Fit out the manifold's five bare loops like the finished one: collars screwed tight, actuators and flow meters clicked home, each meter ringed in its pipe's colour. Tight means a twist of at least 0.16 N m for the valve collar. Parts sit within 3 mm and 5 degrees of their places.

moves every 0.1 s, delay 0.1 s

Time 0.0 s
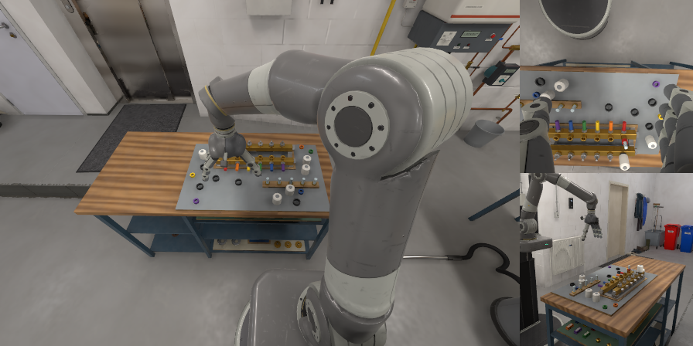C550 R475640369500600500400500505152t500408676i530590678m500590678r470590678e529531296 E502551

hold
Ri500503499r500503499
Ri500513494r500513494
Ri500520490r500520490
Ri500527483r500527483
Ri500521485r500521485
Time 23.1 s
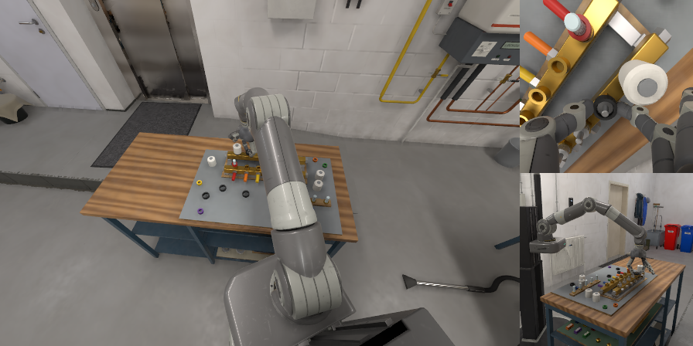C550 R485693449500600500467500594029t500471675i530610669m500524677r470610669e503579362 E478551

R500499500500555500500t500509498m500488497r500493504
R500499500500555500500t500504499m500495499r500500501
R500500499500554500500t500499500i500501499m500500499r500505497
R500500499500525500500t500498500m500502500
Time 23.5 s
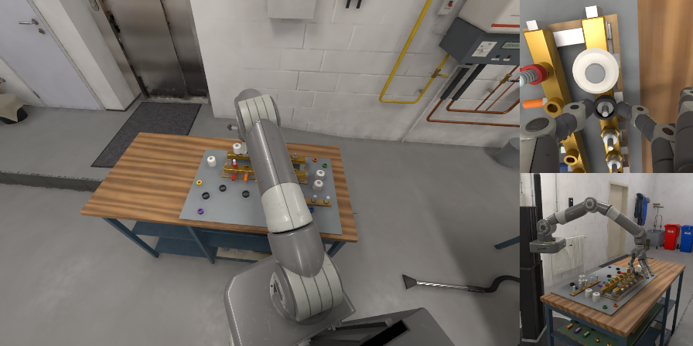C550 R485693449500600500549500587031t500470676i530609670m500525678r470609670e496580361 E478551

R500500500500480500500t500497500i500501499m500502500r500505496
R500500500500453500500t500499500m500499500r500505496
R500500500500445500500t500499500i500499501m500500499r500505496
R500500500500445500500i500515488m500499500r500518486
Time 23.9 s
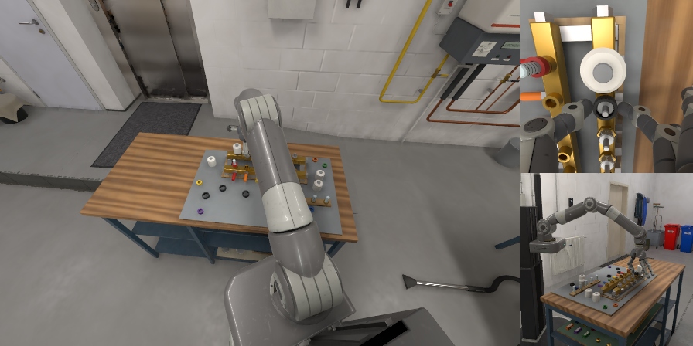C550 R485693449500600500497500600034t500468676i530610669m500526678r470606671e501580362 E478551

R500500500500447500500t500504499i500513490m500495499r500517487
R500499500500461500500t500508498i500506495m500489497r500510492
R500499500500501500500t500510498i500497503m500486496r500497502
R500500500500537500500i500492506r500492506
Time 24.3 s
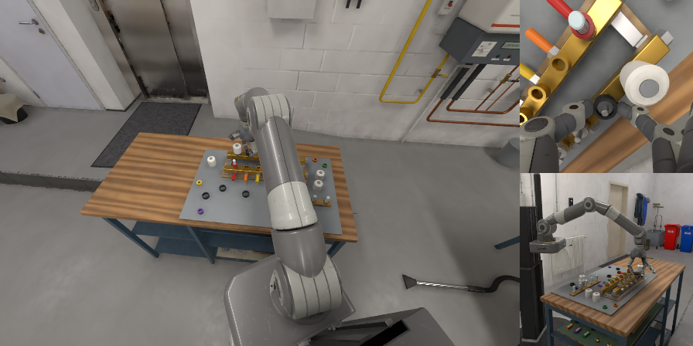C550 R485693449500600500453500588030t500471675i530619662m500524677r470619662e504579363 E478551

R500500500500552500500t500509498i500492506m500487496r500492506
R500500499500555500500t500507498m500489497
R500500499500556500500t500503499i500504497m500496499r500501499
R500500499500552500500t500499500i500509493m500501500r500505496
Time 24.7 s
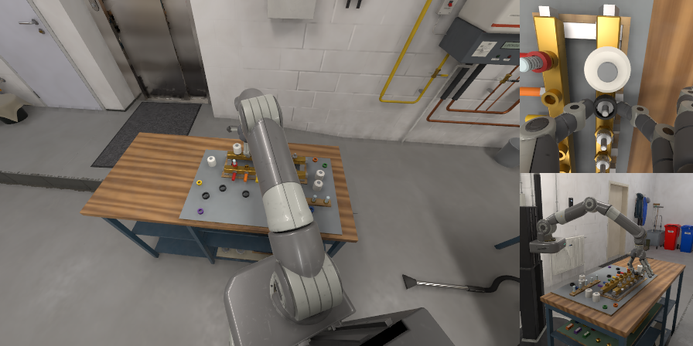C550 R485693449500600500534500594030t500471675i530609670m500524677r470612667e498580361 E478551

R499500500500517500500t500497500m500502500
R499500500500473500500t500499500m500499500
R500500500500449500500t500499500i500505496m500500499
R501499500500444500500i500507494m500501500r500506495
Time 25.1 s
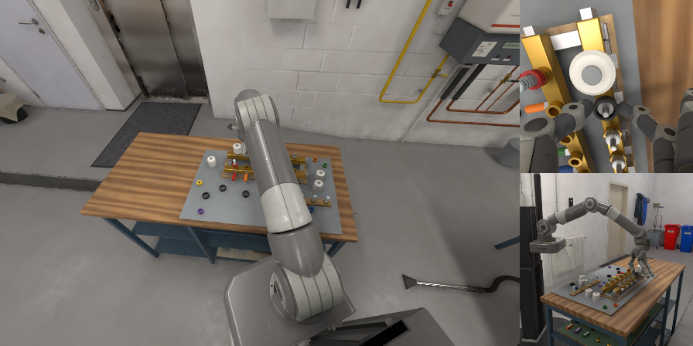C550 R485693449500600500514500599033t500469676i530613667m500526678r470617663e499580361 E478551

R500499500500446500500t500501500i500512490m500497500r500507494
R500500500500447500500t500505499i500509493m500492498r500502498
R500500500500468500500t500509498i500502498m500486496r500493505
R500500500500510500500t500509498i500494504m500487496
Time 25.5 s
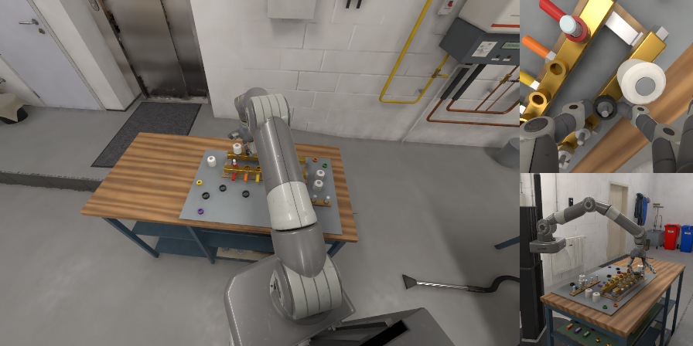C550 R485693449500600500447500585030t500471675i530620661m500524677r470619661e505579363 E478551

R500500500500542500500t500509498i500492506m500487496r500492506
R500499500500553500500i500492506m500487496r500492505
R500499500500555500500t500506498i500496503m500491497r500495503
R500500500500555500500t500502499i500502499m500497499r500502499
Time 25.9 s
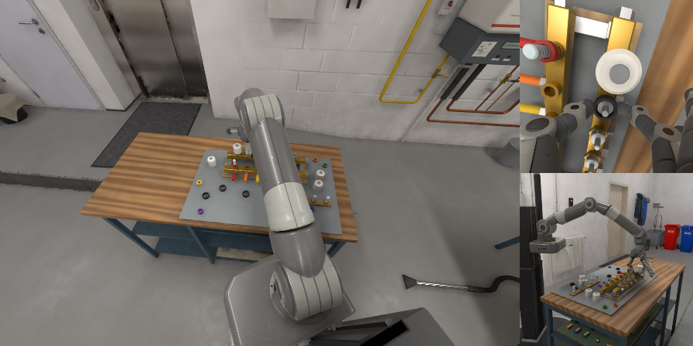C550 R485693449500600500517500599029t500471675i530611668m500524677r470610668e499580361 E478551

R500500499500547500500t500499500i500505496m500501500r500506496
R500499499500508500500t500498500m500502500
R500500500500466500500t500499500m500499500
R500500500500448500500t500498500m500500499
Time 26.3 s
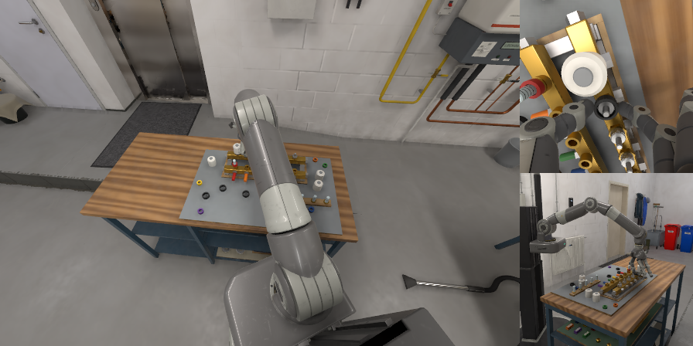C550 R485693449500600500531500595034t500470675i530611668m500526678r470615664e498580361 E478551

R500500500500445500500t500502500i500514489m500501500r500509493
R500500500500445500500i500514489m500496499r500508494
R500500500500447500500t500506499i500508493m500490498r500501500
R500499500500476500500t500509497i500497502m500486496r500494505
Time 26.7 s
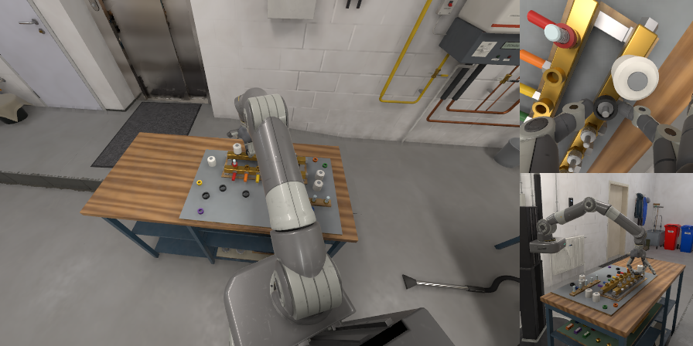C550 R485693449500600500450500587031t500470676i530621660m500525677r470622659e504579363 E478551

R500499500500519500500i500492506r500492506
R500500500500546500500t500510497i500492506m500487496r500492506
R500499500500554500500i500492506r500492505
R501499500500555500500t500505499i500497502m500492498r500497502
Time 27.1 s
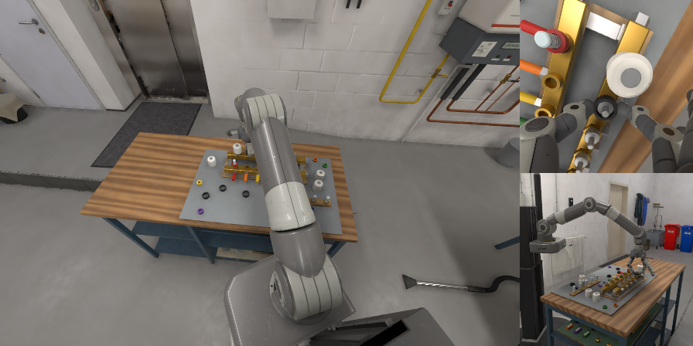C550 R485693449500600500500500600029t500471675i530612667m500524677r470612667e500580362 E478551

R500499500500555500500t500501500i500503498m500499500r500503498
R500499500500541500500t500499500i500505496m500501500r500506496
R500500500500499500500t500497500m500502500r500504497
R500500500500461500500t500500499m500499500
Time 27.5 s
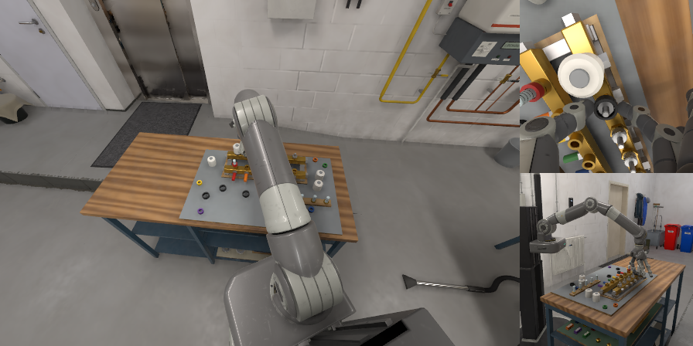C550 R485693449500600500545500589033t500470676i530615665m500526678r470615664e497580361 E478551

R500500500500446500500t500499500m500500499
R500500499500445500500i500509493m500498500r500509493
R500500500500446500500t500503500i500508494m500496499r500508494
R500500500500450500500t500506499i500499501m500490498r500499501
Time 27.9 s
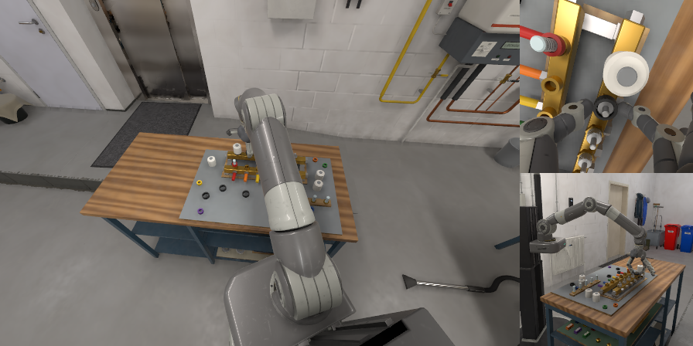C550 R485693449500600500464500593033t500469675i530622659m500525677r470622659e503579362 E478551

R500500500500484500500t500509498i500492506m500486496r500492506
R500499500500527500500m500488496
R500500500500549500500t500510497i500492506m500487496r500492506
R500500500500554500500i500492505r500492505
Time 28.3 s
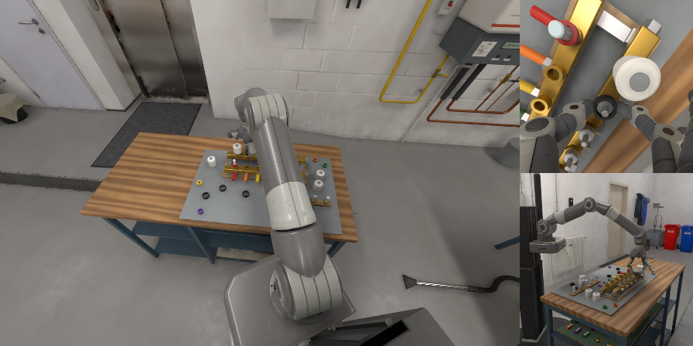C550 R485693449500600500483500599029t500471675i530614666m500523677r470614665e502580362 E478551

R500499499500555500500t500505499i500497502m500493498r500498502
R500499499500555500500t500499500i500504497m500499500r500504497
R500499499500534500500t500498500i500506496m500501500
R500500500500489500500t500497500m500502500
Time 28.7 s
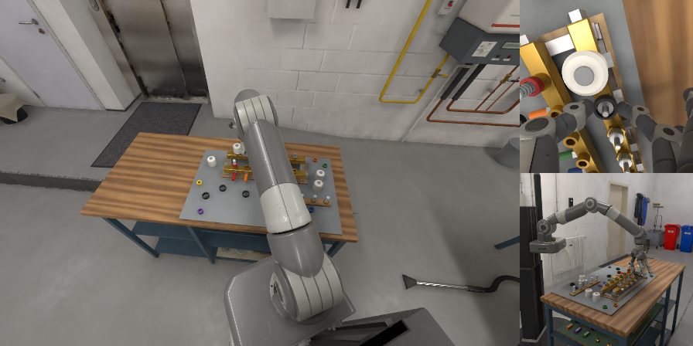C550 R485693449500600500552500585033t500470676i530613666m500526678r470614666e496580361 E478551

R500500500500456500500t500499500m500499499
R500500500500445500500m500500499
R500500500500445500500t500504500i500510492m500501500r500510492
R500500500500446500500m500502501
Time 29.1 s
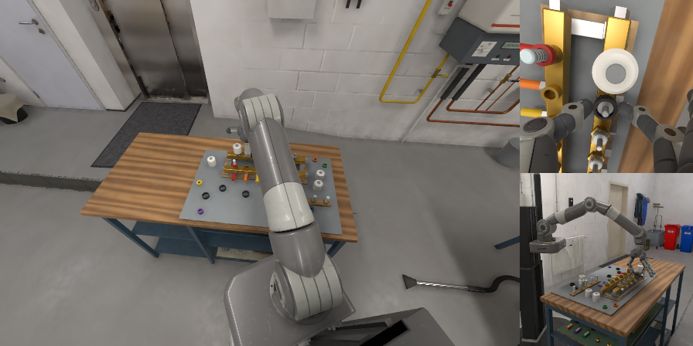C550 R485693449500600500480500598034t500469676i530617663m500526677r470617663e502579362 E478551

R500499500500455500500t500501500
R501499500500493500500t500502499i500501499m500495499r500501499
R500500501500533500500t500506498i500495504m500489497r500494505
R499500500500551500500t500509497i500493506m500486495r500493506
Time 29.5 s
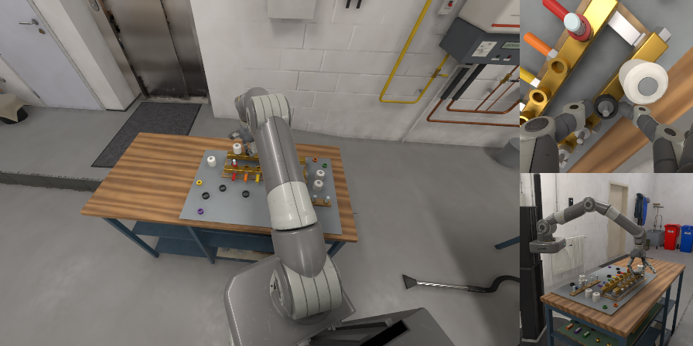C550 R485693449500600500467500594031t500470675i530622659m500525677r470622659e503579362 E478551

R500500500500555500500t500507498i500494505m500489497r500494505
R500500500500555500500t500503499i500499500m500496499r500500499
R500499500500554500500t500499500i500505496m500501500r500505496
R499500500500525500500t500498500m500503500
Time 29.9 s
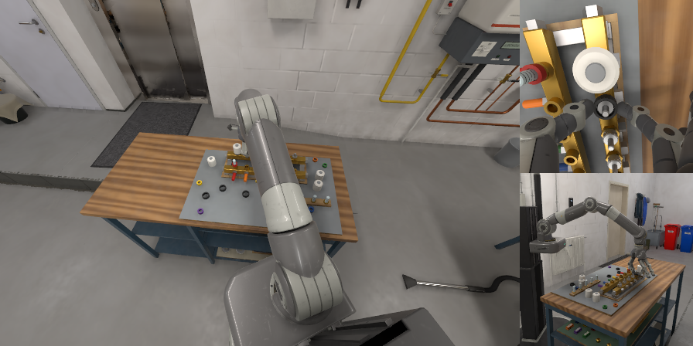C550 R485693449500600500549500587032t500470675i530619661m500525677r470619661e496580361 E478551

R499500500500480500500t500497500m500504500
R501500500500453500500t500499500m500501500
R501500500500445500500m500501500
R500500499500445500500t500504501i500502498m500496501r500502498
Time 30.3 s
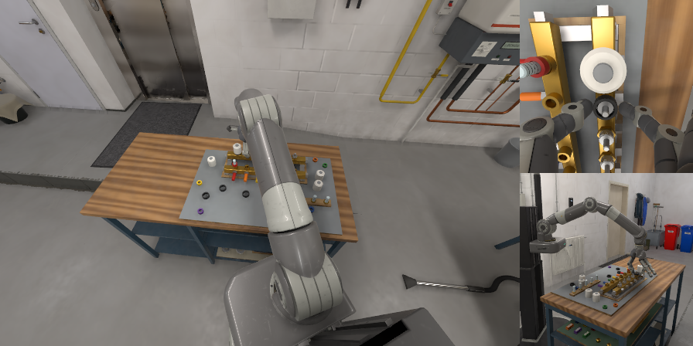C550 R485693449500600500497500600037t500468675i530623659m500528677r470623658e501580362 E478551

R499499500500447500500
R500499500500454500500t500504500
R501500500500474500500t500502499i500501499m500496499r500500501
Rt500506498i500498502m500491497r500495505
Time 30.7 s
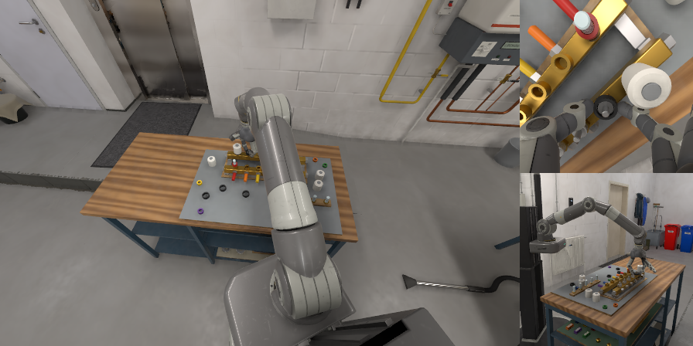C550 R485693449500600500438500578032t500470676i530623659m500525679r470625656e505579363 E478551

Rt500507498i500493505m500489496r500493506
Rt500504499i500491507m500495498r500491508
R500499500500507500500t500502499m500497499r500492506
R500499500500527500500r500493505
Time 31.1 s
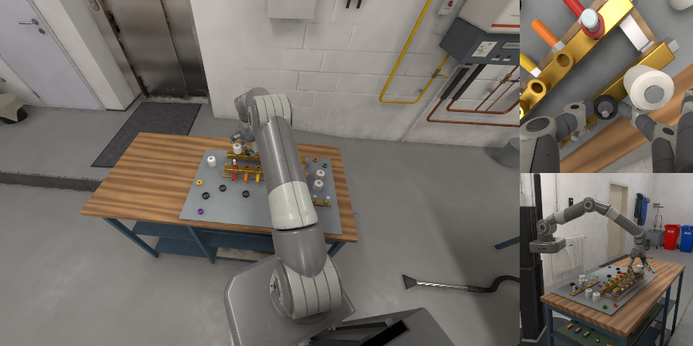C550 R485693449500600500441500581031t500471676i530610669m500525678r470616665e505579363 E478551

R500500501500545500500t500504499m500494498r500495504
R500500500500553500500t500505498i500502499m500492497r500493505
R500499500500555500500t500505499i500501499m500493498r500494503
R500499500500555500500t500502500i500501500m500498500r500499500
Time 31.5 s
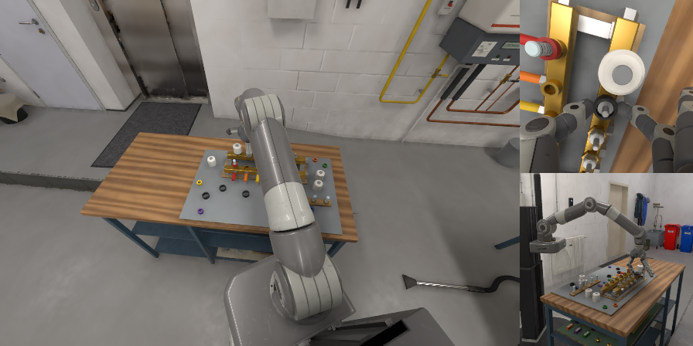C550 R485693449500600500513500599030t500471675i530610669m500524678r470607671e499580362 E478551

R500499500500551500500t500499500m500501500r500505496
R500500499501516500500t500498500i500499501m500502500
R500500500501473500500t500500499i500499501m500499500
R500500500500450500500t500499500m500501500
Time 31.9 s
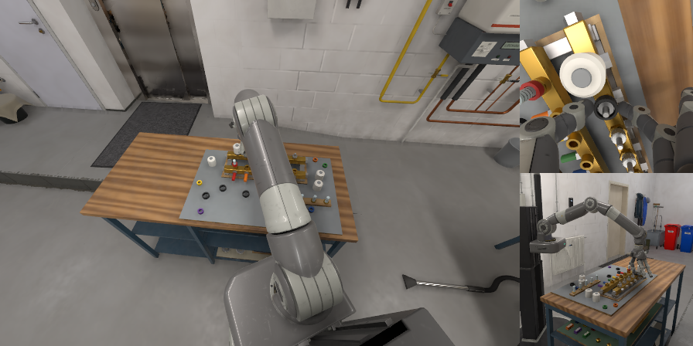C550 R485693449500600501535499594034t500470676i530609669m500527678r470612667e498580361 E478551

R501500500500444500500t500501500i500503498r500506496
R500500500500445499500t500502500i500516487m500496499r500512491
R500499500500447499500t500506499i500513490m500490498r500506495
R500500500500468500500t500509498i500504497m500485496r500496503
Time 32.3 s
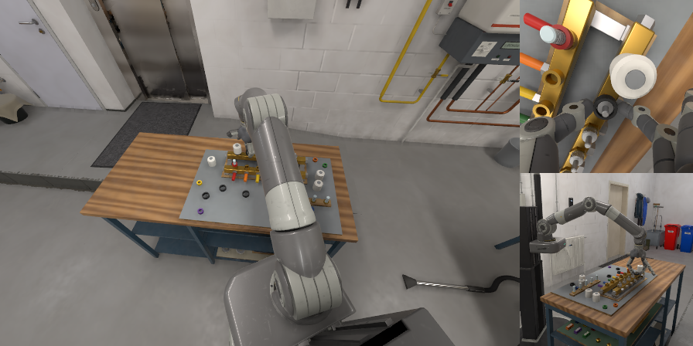C550 R485693449500600501453500588031t500470676i530619662m500525678r470621660e504579363 E478551

R501500500500510500500t500510497i500495504r500492506
R501500500500542500500t500511497i500492506m500486495r500492506
R500500500500554500500t500510497i500492506r500492505
R500500500500556501500t500507498i500497502m500490497r500496503
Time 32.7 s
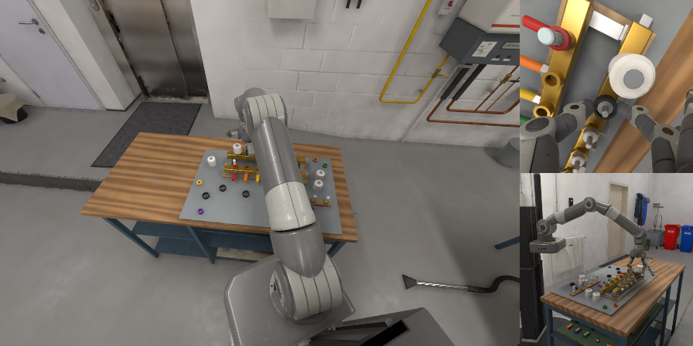C550 R485693449500600501496499600029t500471676i530612667m500524678r470611668e501579362 E478551

R500500500500555501500t500502499i500503498m500497499r500502499
R500500499500547500500t500499500i500505496m500501500r500505497
R500500499500507500500t500498500m500502500r500504497
R500500500500466500500t500499500m500499500
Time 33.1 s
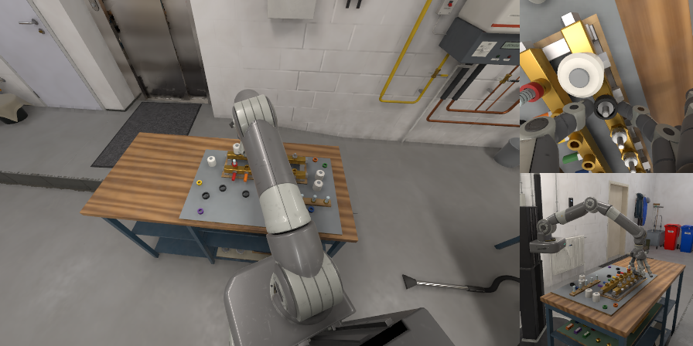C550 R485693449500600501548499588033t500470676i530615665m500526678r470613666e497580361 E478551

R500500500500448500500t500498500m500501500
R500500500500445500500t500502500i500509493r500511491
R500499500500445499500i500508493m500496499r500510492
R500499500500447499500t500506499i500501499m500490497r500502499
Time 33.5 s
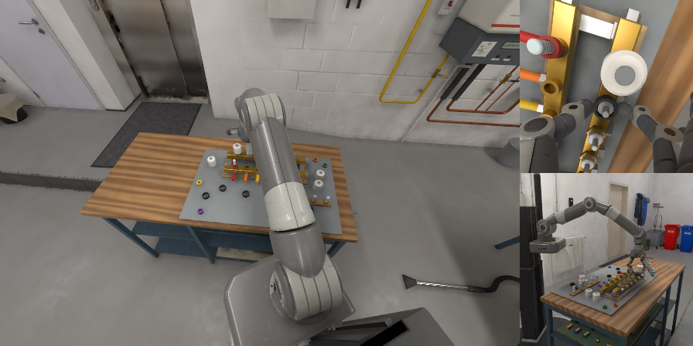C550 R485693449500600501468499595033t500470676i530622660m500526678r470622659e503579362 E478551

R500499500500476500500t500509497i500492506m500484495r500492506
R500500500500520500500t500509497m500487496r500492506
R500500500500546500500t500510497i500492506m500487496r500492506
R500500500500554501500t500509498i500492505r500492505
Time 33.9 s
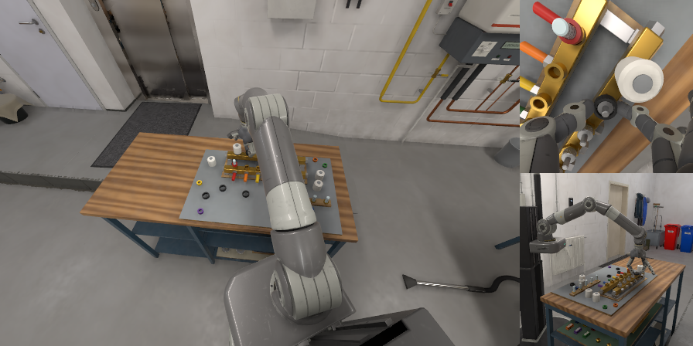C550 R485693449500600501479500598029t500471675i530614666m500524677r470614665e502579362 E478551

R500500500500555501500t500505499i500497502m500492498r500496503
R500500500500555500500t500501500i500503498m500499500r500503498
R500500500500541500500t500499500i500505496m500501500
R500500499500498500500t500497500m500502500r500504497
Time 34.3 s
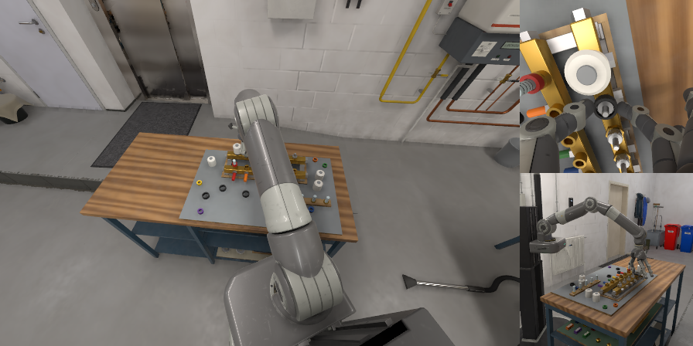C550 R485693449500600501553499585032t500470676i530613666m500526678r470613666e496580361 E478551

R500500500500461500500t500500499m500499500
R500500500500446500500t500499500m500500499
R500500500500444500500t500504500i500510492m500501500r500510492
R500499500500446499500t500502500i500509493m500496499r500509493
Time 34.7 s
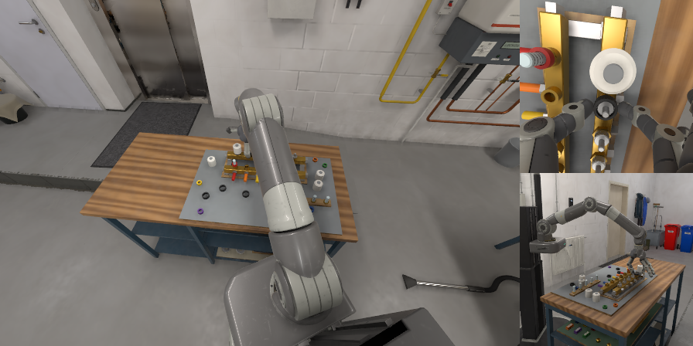C550 R485694449500600500484499599033t500470675i530617663m500527678r470618663e502579362 E478551

R500499500500450499500t500505499i500502499m500491498r500502499
R500500500500484500500t500508498i500496504m500485496r500494505
R501500501500527500500t500509497i500492506m500487496r500492507
R501500500500549500500t500510497i500492506m500487496r500492506
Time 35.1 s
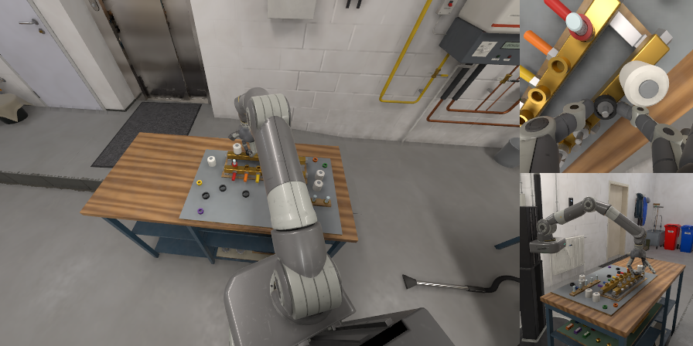C550 R485693449500600500463500593029t500471675i530618663m500524677r470618663e503579362 E478551

R501500500500555500500i500492506r500492506
R501500500500555501500t500505499i500499501m500493498r500499501
R500500500500555501500t500499500i500505497m500499500r500507495
R500499499500534500500t500498500m500501500
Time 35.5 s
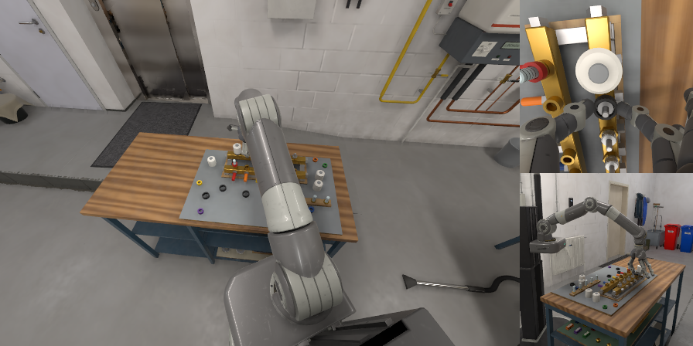C550 R485693449500600500545500589031t500471676i530614665m500525677r470612667e497580361 E478551

R500500499500489500500t500497500m500502500
R500500500500456500500t500499500i500501499m500500499
R500500500500445500500i500499500m500500499
R499500500500445499500t500504500i500507494m500501500r500509492
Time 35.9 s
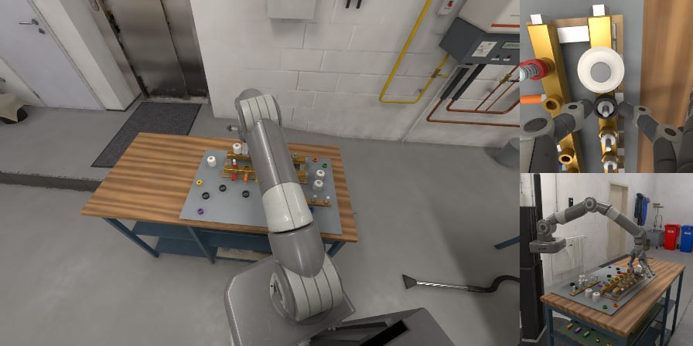C550 R485693449500600500501500600034t500469676i530617663m500526677r470616664e500579362 E478551

R500500500500446499500m500502501
R500499500500454500500t500501500m500500501
R501499501500493500500t500503499i500499500m500493499r500503498
R500500501500533500500t500507497i500494505m500487496r500498502
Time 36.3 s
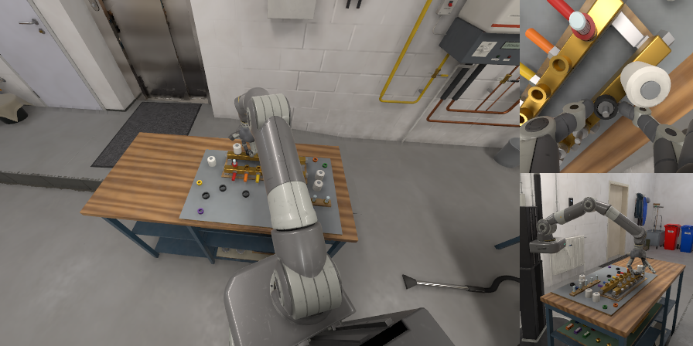C550 R485693449500600500451500587032t500470676i530623658m500526678r470622660e504579363 E478551

R499500500500551500500t500508497i500493506m500487495r500493506
R500500499500555501500t500507498i500493505m500490497
R500499499500555501500t500503499i500499500m500496499r500499500
R499499499500555500500t500499500i500505496m500501500r500505496
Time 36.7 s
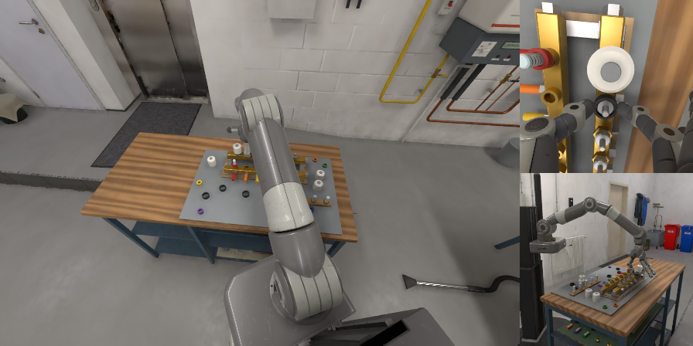C550 R485693449500600500529500596030t500471675i530616664m500525677r470616665e498580361 E478551

R499500500500526500500t500498500m500502500
R499500500500480500500t500496500m500503500
R501500500500452500500t500498500m500501500
R501499500500445500500t500500501m500499500
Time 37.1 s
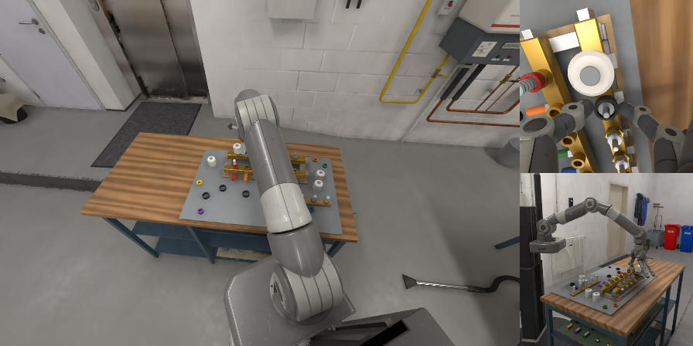C550 R485693449500600500518500598036t500468675i530622659m500528678r470622660e499580361 E478551

R500500500500445500500t500504501i500503497m500497501r500503497
R499500500500446499500
R500500500500461499500t500501500i500502498m500499500
R501499500500502500500t500504499i500499501m500494498r500502498
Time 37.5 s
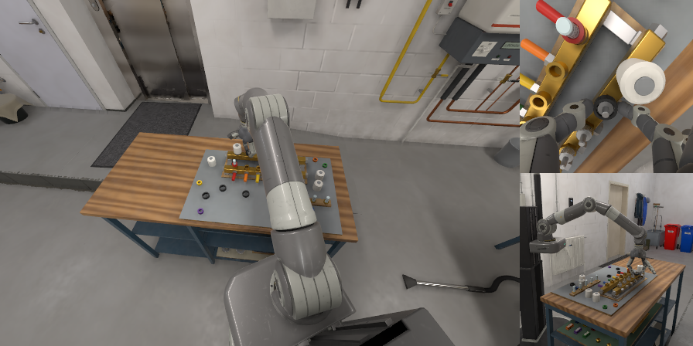C550 R485693449500600500446500584033t500470676i530624657m500526678r470621660e504579363 E478551

R500500500500538501500t500507497i500493506m500489496r500499501
R500500500500552500500t500510497i500493506m500486495r500494504
R500499500500555500500t500507498m500489497r500495504
R500499500500556500500t500502500i500502499m500496499r500501500
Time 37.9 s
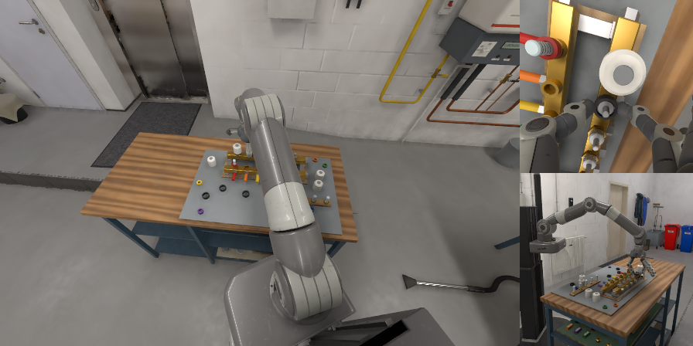C550 R485694449500600500512500599030t500471676i530618662m500525678r470616664e500580362 E478551

R500499500500552500500t500499500i500505496m500501500r500505496
R500499500500517500500t500497500m500503500
R500500500501472500500t500499500m500501500
R500500500500449500500t500499500m500501500
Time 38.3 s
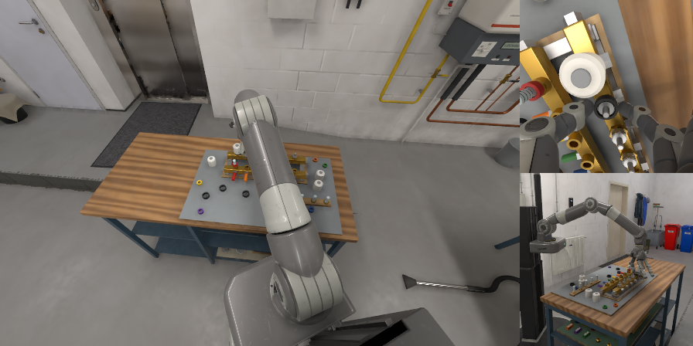C550 R485693449500600501534499594035t500469676i530623658m500527678r470618663e498580361 E478551

R500500499500445500500t500501500i500501498m500499500r500506495
R500500500500446500500m500498500r500507494
R500500500500447500500t500505499i500499500m500493498r500504497
R500500500500457500500t500502500i500504497m500498500r500503497
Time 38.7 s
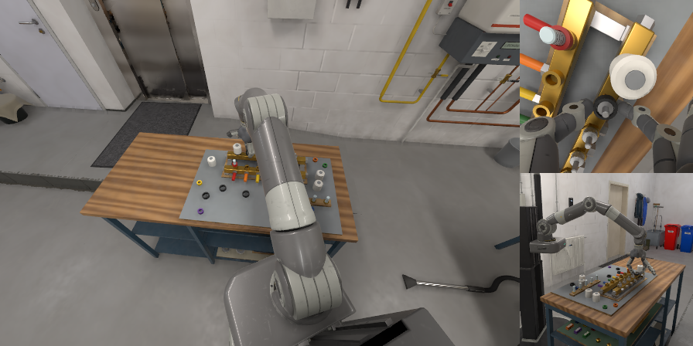C550 R485693449500600500453500588032t500470676i530619662m500525678r470623658e504579363 E478551

R500500500500479500500t500503499i500505496m500497499r500501499
R500499500t500506498i500502498m500491498r500497503
Rt500508498i500495504m500489497r500493506
Rt500505499i500492506m500494499r500493506
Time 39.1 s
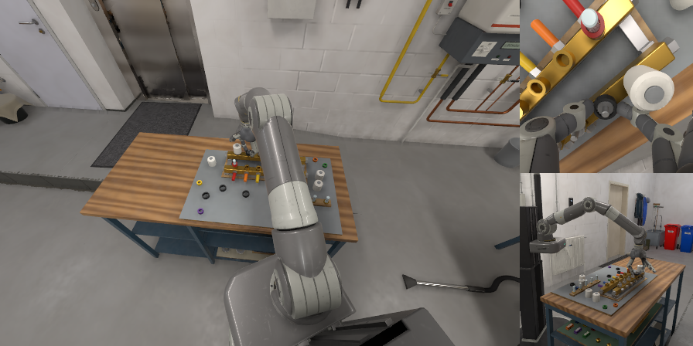C550 R485694449500600500438500578030t500471676i530620661m500524677r470621661e506579363 E478551

R500499500500510500500t500504499i500492506m500496499r500492506
R500500500500531500500i500492506r500493505
R500500500500548500500i500492505m500494498r500494505
R500500500500554500500t500505499i500492505m500493498r500492505
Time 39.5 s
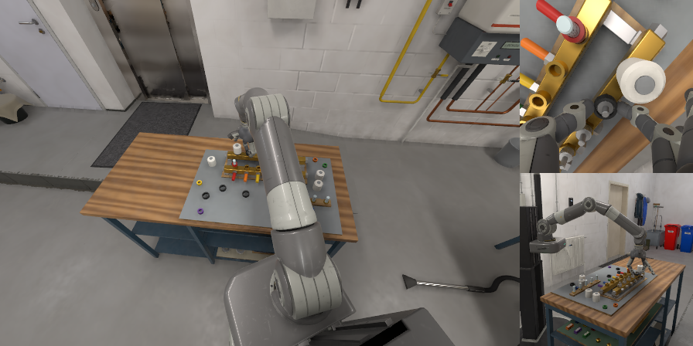C550 R485693449500600500475500597030t500471676i530610669m500524678r470612667e502579362 E478551

R501500500500554500500t500504499i500497502m500495498r500495503
R500500499500555500500t500501500i500503498m500499500r500501499
R500500499500547500500t500499500i500505497m500501500r500506496
R500500499500508500500t500497500m500502500
